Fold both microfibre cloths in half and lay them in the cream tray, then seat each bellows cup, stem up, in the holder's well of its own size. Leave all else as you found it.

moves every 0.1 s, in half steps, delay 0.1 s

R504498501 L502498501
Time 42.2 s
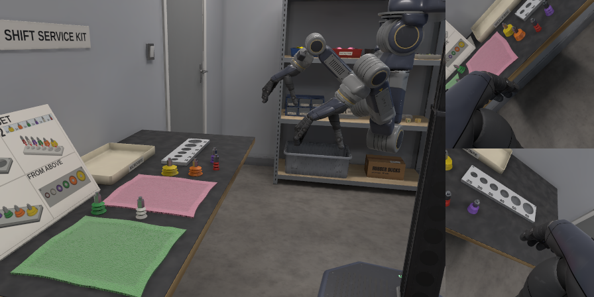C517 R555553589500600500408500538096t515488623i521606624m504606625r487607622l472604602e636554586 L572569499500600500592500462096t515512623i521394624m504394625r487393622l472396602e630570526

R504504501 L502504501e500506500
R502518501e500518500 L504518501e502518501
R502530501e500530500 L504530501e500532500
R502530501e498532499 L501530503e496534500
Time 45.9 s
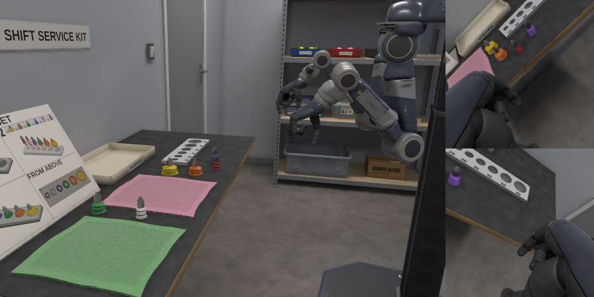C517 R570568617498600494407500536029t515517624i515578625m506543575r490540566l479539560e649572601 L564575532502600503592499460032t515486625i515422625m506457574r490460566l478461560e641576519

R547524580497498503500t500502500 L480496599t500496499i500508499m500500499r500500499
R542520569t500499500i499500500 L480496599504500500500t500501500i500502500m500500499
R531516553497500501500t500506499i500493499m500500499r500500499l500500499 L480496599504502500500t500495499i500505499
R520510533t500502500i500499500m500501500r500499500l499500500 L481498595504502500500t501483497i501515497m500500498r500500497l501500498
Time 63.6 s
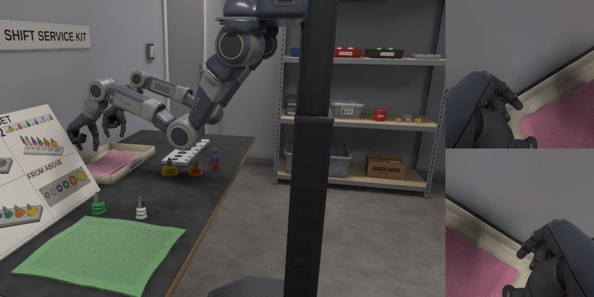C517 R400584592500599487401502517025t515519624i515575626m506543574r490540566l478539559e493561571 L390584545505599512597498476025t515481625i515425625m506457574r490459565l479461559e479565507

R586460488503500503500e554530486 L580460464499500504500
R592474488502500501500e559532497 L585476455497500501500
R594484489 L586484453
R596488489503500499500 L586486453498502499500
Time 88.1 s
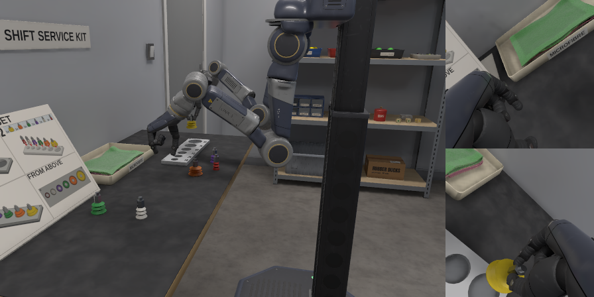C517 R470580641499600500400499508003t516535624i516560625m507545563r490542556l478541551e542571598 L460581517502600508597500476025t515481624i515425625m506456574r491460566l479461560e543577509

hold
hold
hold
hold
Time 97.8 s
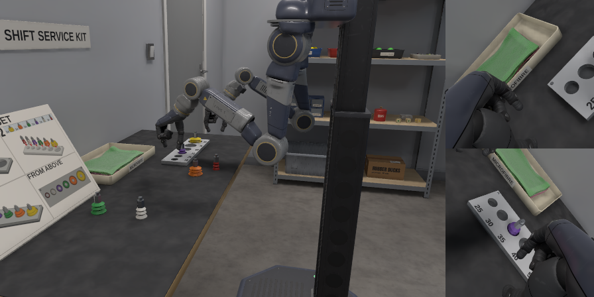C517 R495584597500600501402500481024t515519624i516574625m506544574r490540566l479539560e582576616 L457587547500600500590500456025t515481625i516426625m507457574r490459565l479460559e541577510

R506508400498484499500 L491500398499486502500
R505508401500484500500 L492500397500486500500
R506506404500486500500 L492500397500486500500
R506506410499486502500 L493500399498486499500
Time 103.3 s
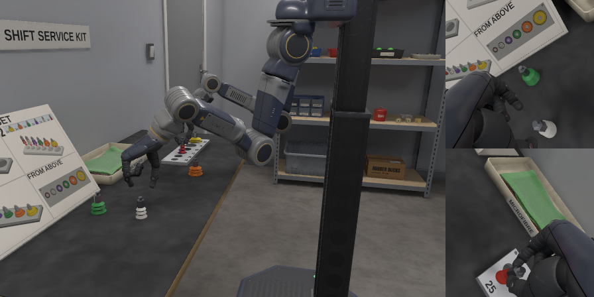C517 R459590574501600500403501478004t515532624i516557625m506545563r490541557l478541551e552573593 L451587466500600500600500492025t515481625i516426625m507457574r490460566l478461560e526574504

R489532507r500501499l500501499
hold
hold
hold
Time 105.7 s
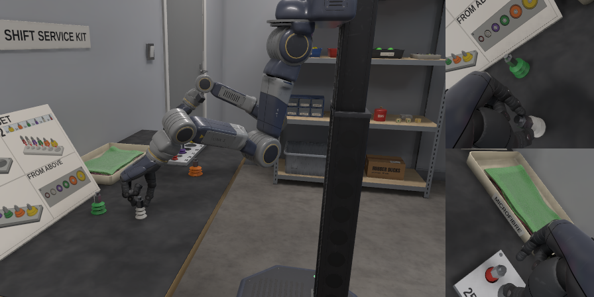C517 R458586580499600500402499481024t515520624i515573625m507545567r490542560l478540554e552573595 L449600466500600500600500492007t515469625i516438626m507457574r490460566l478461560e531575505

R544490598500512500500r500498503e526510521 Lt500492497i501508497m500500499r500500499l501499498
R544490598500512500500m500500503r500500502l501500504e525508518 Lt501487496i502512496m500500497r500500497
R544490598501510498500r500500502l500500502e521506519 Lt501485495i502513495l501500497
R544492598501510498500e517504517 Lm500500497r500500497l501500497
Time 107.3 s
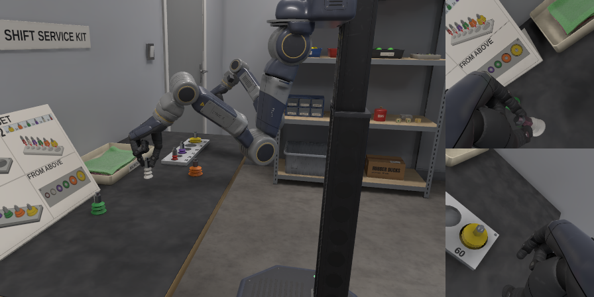C517 R491579658500600499401500512024t515519625i515574625m507543574r490540566l479539560e548574606 L451580491500600500598500481003t515466624i516441625m507455563r490459557l478459551e532575509

L512500605501514498500
R501500498500500500500 L512500605503516499500
L511498607502516501500
L511498607500514500500
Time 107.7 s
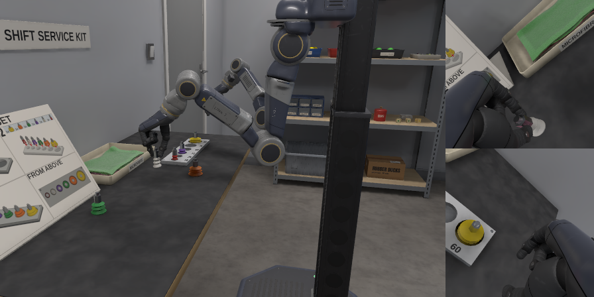C517 R491579658500600500401500513024t515519625i515574625m507543574r490540566l479539560e549574606 L453580514500600500595500470003t515466624i516441625m507455563r490457556l478458551e537576510

L512498605500514500500
L510500604502514501500
L510500604502514501500
L512498605500514500500
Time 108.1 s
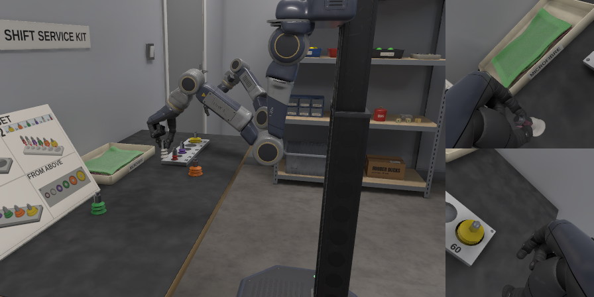C517 R491579658500600500401500513024t515519625i515574625m507543574r490540566l479539560e549574606 L455580537500600500592500460003t515466624i516441625m507455563r490457556l478458551e536576512

L512498605500514500500
L512498605502514501500
L512498605502516501500
L512500605502516501500
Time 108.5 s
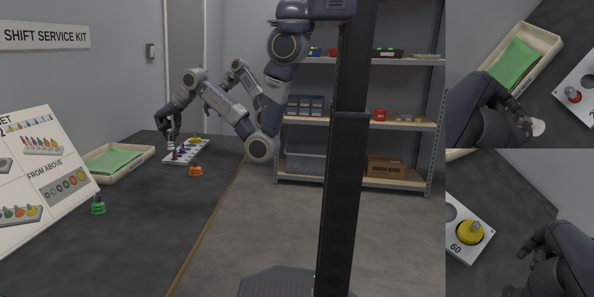C517 R491579658500600500401500513024t515519625i515574625m507543574r490540566l479539560e549574606 L457580561500600500587500451003t515466624i516441625m507455563r490457556l478458551e531575516

L510502602500514500500
L510510598500512500500
L507534571502510501500
L505558538502506501500
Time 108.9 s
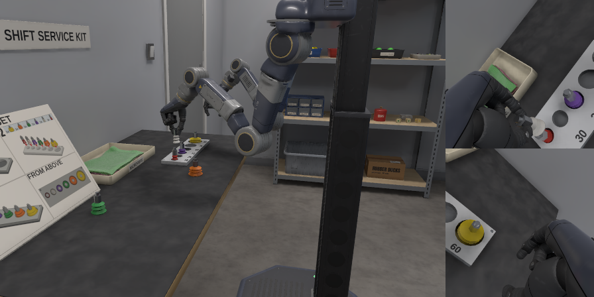C517 R491579658500600500401500513024t515519625i515574625m507543574r490540566l479539560e549574606 L459582583500600499581499442003t515466624i516441625m507455563r490457556l478458551e526572522

L504560512
L504548500
L501526496
L501510498
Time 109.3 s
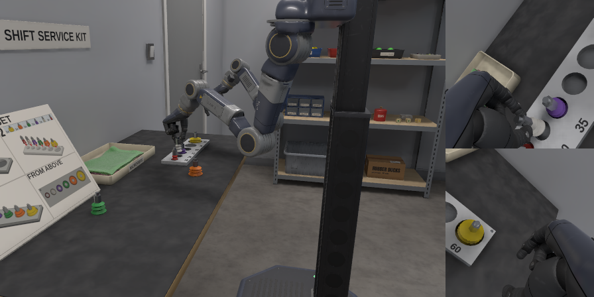C517 R491579658500600500401500513024t515519625i515574625m507543574r490540566l479539560e549574606 L459594586500600500580500440003t515466624i516441625m507455563r490457556l478458551e530574519

hold
hold
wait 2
L501498496
R501496496 L500498494
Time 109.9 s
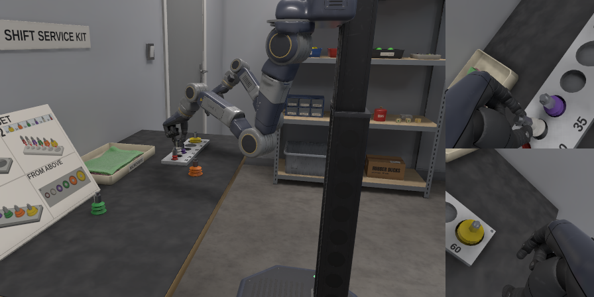C517 R491579658500600500401500513024t515519625i515574625m507543574r490540566l479539560e549574606 L459594586500600500580500440003t515466624i516441625m507455563r490457556l478458551e530574519

hold
hold
L503498499
hold
L502504501
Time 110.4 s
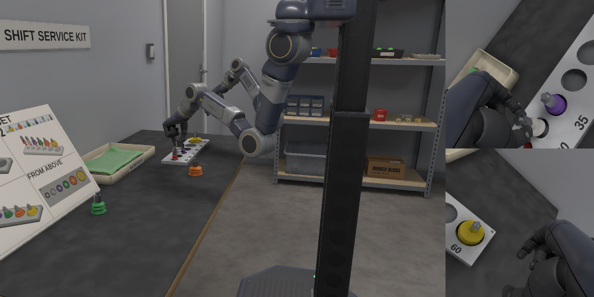C517 R491579658500600500401500513024t515519625i515574625m507543574r490540566l479539560e549574606 L459594585500600500580500441003t515466624i516441625m507455563r490457556l478458551e530574519

L502514501
L502520501
L503522499
L503516499
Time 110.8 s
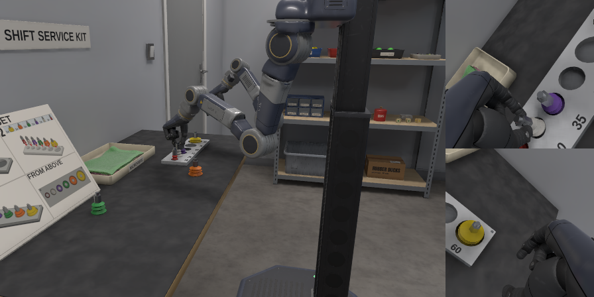C517 R491579658500600500401500513024t515519625i515574625m507543574r490540566l479539560e549574606 L459598586500600500580500441003t515466624i516441625m507455563r490457556l478458551e531574518

L501508498
L501500498
hold
hold
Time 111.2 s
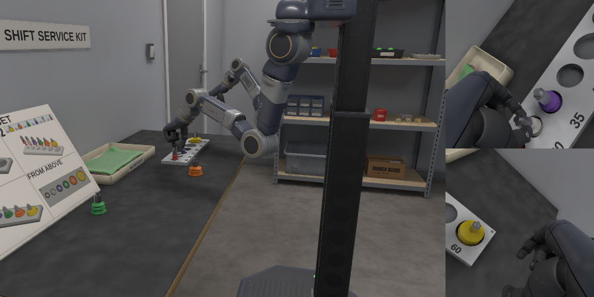C517 R491579658500600500401500513024t515519625i515574625m507543574r490540566l479539560e549574606 L459599585500600500580500441003t515466624i516441625m507455563r490457556l478458551e532574518

R499502474500496500500 Lt501494498i501506498
R496504447500494500500 Lt500499500i500501500
R493504422500490500500 L503496499t500501500i500498500
R490504407500488500500 L503492499t500502500i500497500
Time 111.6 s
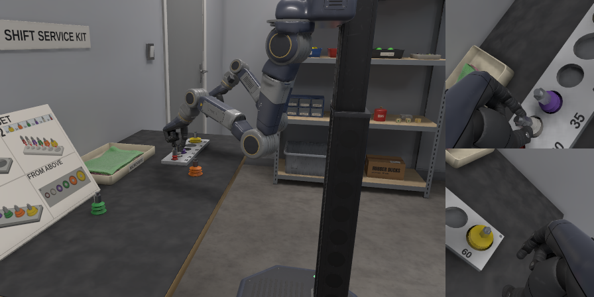C517 R490579648500600500400500508024t515519625i515574625m507543574r490540566l479539560e556576605 L459599586500600500580500441005t515467624i516439626m507455563r490457556l478458551e532574518

R490506398500488500500 L501474498t500503500i499497500
R490506398499488502500 L500454496t500508500i499492500m500500502r500501502l500501501
R490506398499486502500 L496444483500498500500t500511500i500489500m500503504r500500504l501503503
R490508398498486499500 L489446466500496500500t500509500m500501507r500501503l501502505
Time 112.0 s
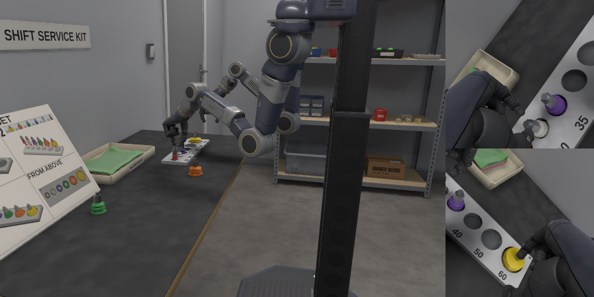C517 R488581626500600500400500499024t515519625i515574625m507543574r490540566l479539560e570577606 L458591584500600500581500441017t515475624i515431625m507456565r490458558l478460552e529574519

R488508397498486499500 L478464438500492500500i500495500m499500506r500502506
R488506397500488500500 L471488412500490500500m499499506r500502505l500500502
R490506396500488500500 L469500403500488500500t500501500m500500505r500501505l500500503
R490506398499486502500 L469500403500488500500m500500502r500500502
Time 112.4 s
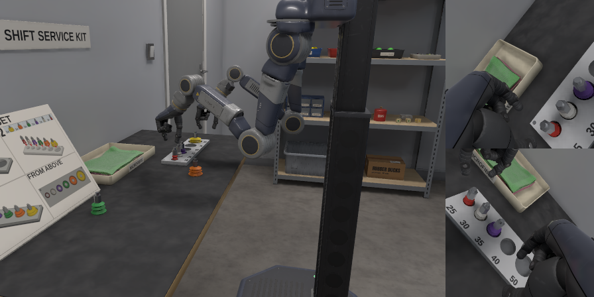C517 R485583603500600500401500489024t515519625i515574625m507543574r490540566l479539560e573577608 L453586568500600500585500447024t515480624i515426625m506457573r490460564l478461556e530574516

R490506398499486502500 L469500403500488500500m500500501r500500502
R489506400500486500500 L467500402500488500500l500500502
R490506398500486500500 L468500404498488499500m500500501
R490506398498488499500 L468500404498488499500
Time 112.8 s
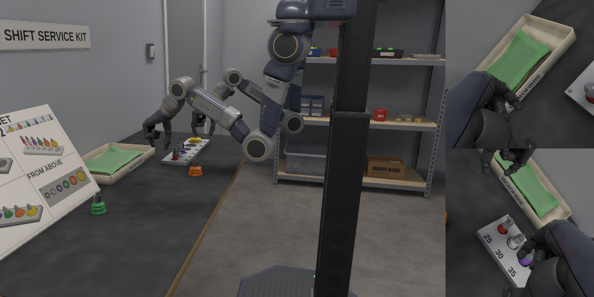C517 R482585578500600500403500477024t515519625i515574625m507543574r490540566l479539560e568577606 L444587544500600500590500456024t515480624i515426625m506457574r490460566l478461559e531575513

R489506400498488499500e473496469 L468500404500488500500
R489506400499486502500e473494464 L469500403499488502500l501500500
R491506400499486502500 L468498404499488502500
R492506409500488500500 L468498404500488500500
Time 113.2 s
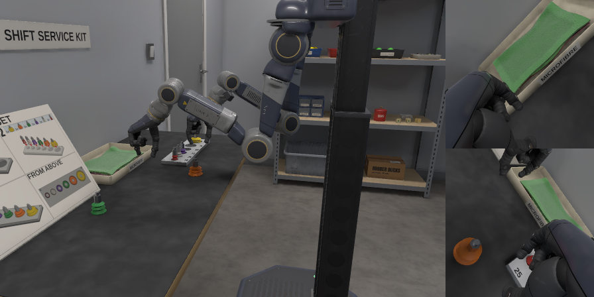C517 R480586559500600500405500469024t515519625i515574625m507543574r490540566l479539560e562576599 L438587525500600501593500463024t515480624i515426625m506457574r490460566l479461559e528574511

R493504429500492500500 L468500404498488499500
R495502451499494502500 L468500404498488499500
R498500476 L469498407499488502500
R502500494 L469498407499486502500
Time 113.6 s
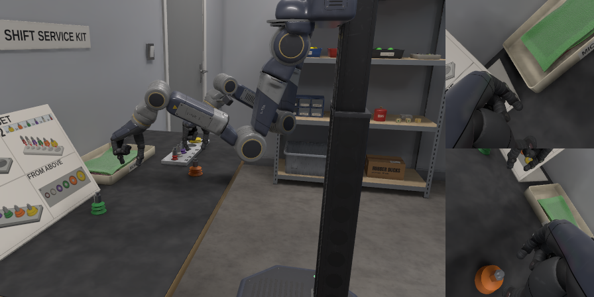C517 R479587547500600501407500464024t515519625i515574625m507543574r490540566l479539560e559575595 L431587504500600500596500471024t515480624i515426625m506457574r490460566l479461559e521572508

R504500501 L468498404499486502500
L468498404500488500500
L470498410500488500500e456476481
L472498415497490501500e458476482
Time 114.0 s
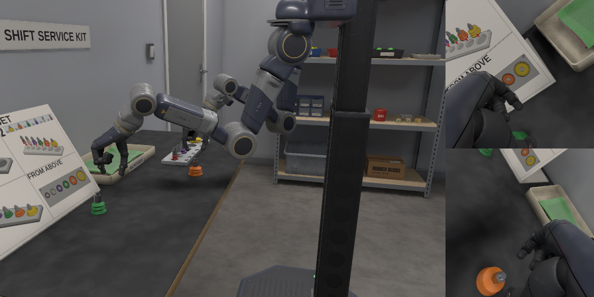C517 R479587547500600500407500464024t515519625i515574625m507543574r490540566l479539560e559575595 L423587481500600501598500482024t515480624i515426625m506457574r490460566l479461559e512568504

L479498432497492501500
L485498454499494502500
L493496478499496502500
hold
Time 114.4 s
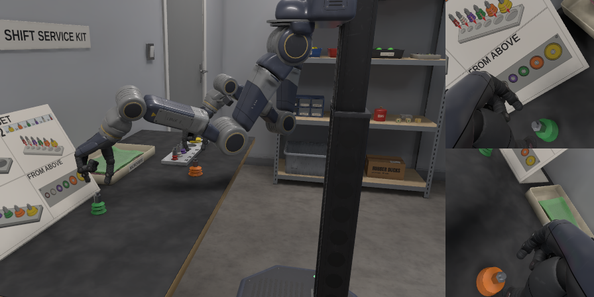C517 R479587547500600500407500464024t515519625i515574625m507543574r490540566l479539560e559575595 L420587472500600501599500485024t515480624i515426625m506457574r490460566l479461559e507564501

hold
hold
L502498501
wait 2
R503498503
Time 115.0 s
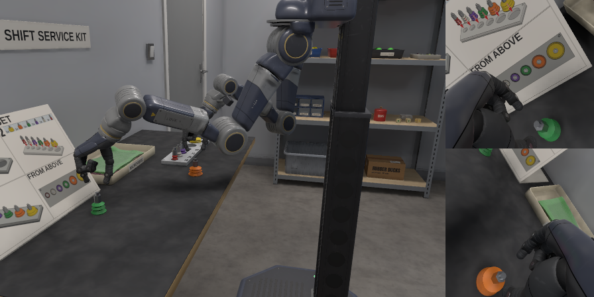C517 R479587547500600500407500464024t515519625i515574625m507543574r490540566l479539560e559575595 L420587472500600500599500486024t515480624i515426625m506457574r490460566l479461559e507564501

hold
hold
hold
R502516501t500505500i500496500
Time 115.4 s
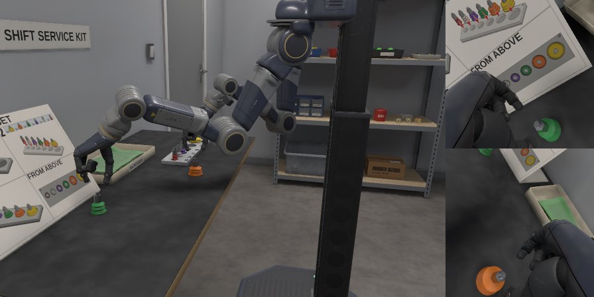C517 R479587547499600500407500464024t515519625i515574625m507543574r490540566l479539560e559575595 L420587472500600500599500486024t515480624i515426625m506457574r490460566l479461559e507564501

R500534500t500506500i500495500
R502546501t500506500
R502548501t500505500i500495500
R502542501t500505500i500495500
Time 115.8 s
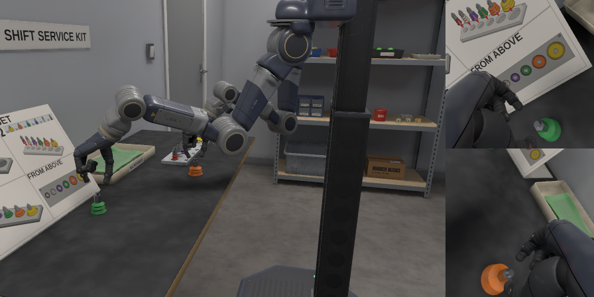C517 R479596547500600500407500464015t515526625i515569625m507543574r490540566l479539560e562576598 L420587472500600500599500486024t515480624i515426625m506457574r490460566l479461559e507564501

R502530501t500505500i500495500
R504516501t500505500i500495500
Rt500505500i501495500
Rt500505500i501495500
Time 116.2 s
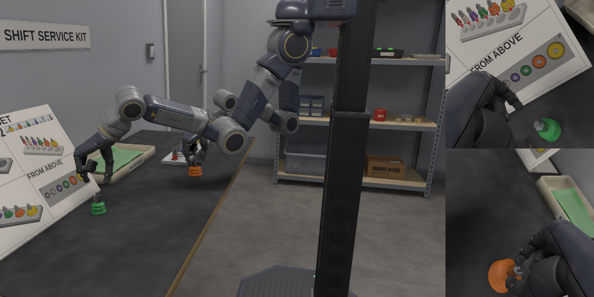C517 R479600547500600500407500464006t515532625i516563626m507543574r490540566l479539560e563576600 L420587472500600500599500486024t515480624i515426625m506457574r490460566l479461559e507564501

Rt500503499i500497499
Rt501508497i501492497m500500498r500501498l500500498
Rt501514495i502487495m500500497r500500497l501500497
Rt501515495i502487496m500500497r500500497
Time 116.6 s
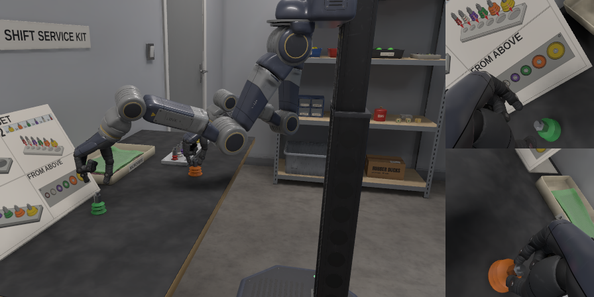C517 R479600547500600500407500464004t515533624i516562625m507543573r490540564l479539558e563576600 L420587472500600500599500486024t515480624i515426625m506457574r490460566l479461559e507564501

Ri502487496m500500497r500500497l501501497
Rm500500497r500500497
R502494501m500500497r500500497l500500498
R502476501m500500497r500500497l500500498
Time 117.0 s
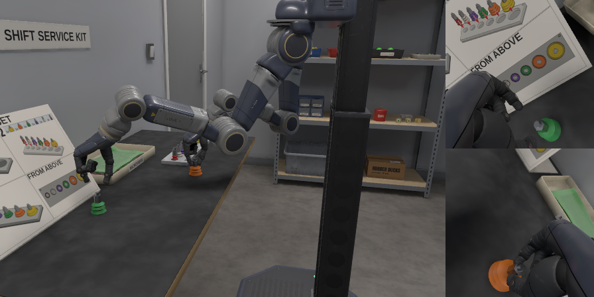C517 R479599547500600500407500464003t515534624i516561625m507544568r490540560l479540554e563576599 L420587472500600500599500486024t515480624i515426625m506457574r490460566l479461559e507564501

R501450503
R500426504m500500497r500501497l500501498
R500414511
R495430541500506500500t502512496m500500497l500501498
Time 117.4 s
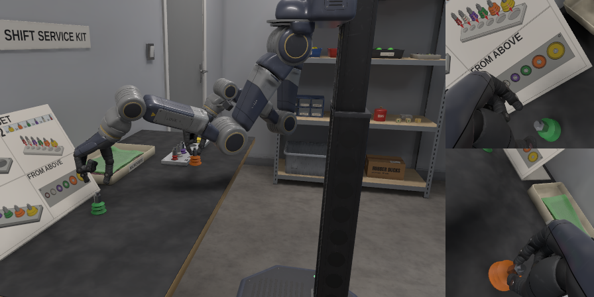C517 R479586548499600500407499464002t515535624i516561625m507544565r490541558l479540552e558575595 L420587472500600500599500486024t515480624i515426625m506457574r490460566l479461559e507564501

R491456574500510500500m500501498r499501499
R488478594501512498500 L503498503
R488492600501514498500e507504509
R488500600500514500500m500501499r500502499l500501500
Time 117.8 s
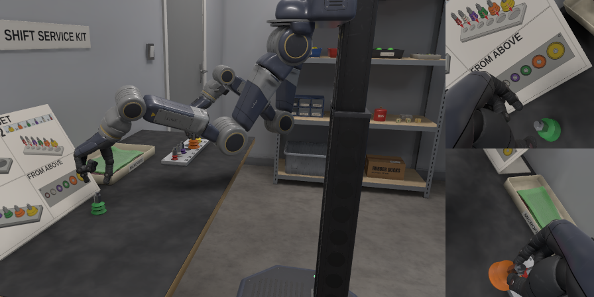C517 R475580567500600500404500473002t515535624i516561625m507545563r490541557l478541551e558575596 L420587472500600500599500486024t515480624i515426625m506457574r490460566l479461559e507565501

R488500598500512500500
R488498600500514500500
R488500600500514500500
R488500600500514500500
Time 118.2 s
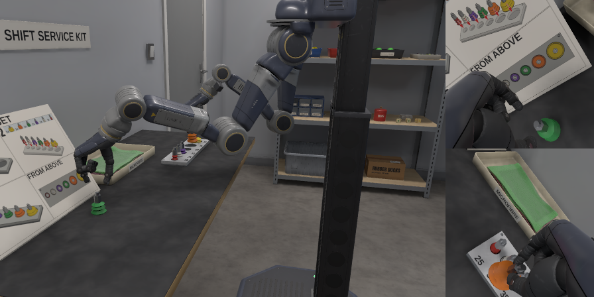C517 R472580588500600500401500483003t516535624i516560625m507545563r490543556l478542551e558575599 L420587472500600500599500486024t515480624i515426625m506457574r490460566l479461559e507565501

R488498600502514501500
R488498600502514501500
R488500600500514500500
R487506598500514500500
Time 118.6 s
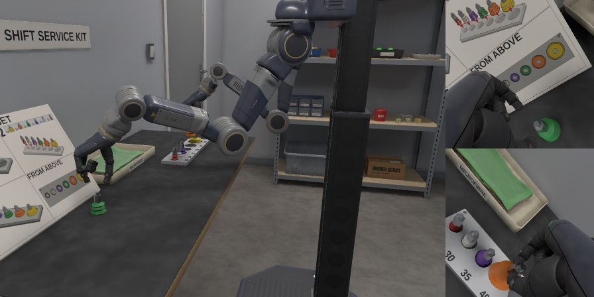C517 R468580612500600500400500495003t516535624i516560625m507545563r490543556l478542551e554575600 L420587472500600500599501486024t515480624i515426625m506457574r490460566l479461559e507565501

R488514589500512500500
R494538562502508501500
R498556533501504503500
R502558511
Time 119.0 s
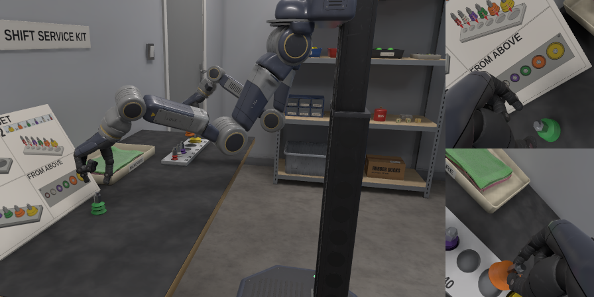C517 R466588623500600500400500499003t516535624i516560625m507545563r490543556l478542551e554575602 L420587472500600500599500486024t515480624i515426625m506457574r490460566l479461559e507565501

R503546503
R503524499
hold
R500500500
